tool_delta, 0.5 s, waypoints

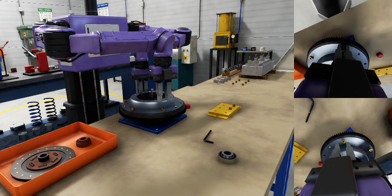R 53 229 785, 0 100 0, -94 0 -33, 22. L -31 266 1013, 0 100 0, 94 0 34, 12. Base. Camera 361, -1 28 96, 100 5 0

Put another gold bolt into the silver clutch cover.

R500500500500500499500 L500500501500499543488 B500500499
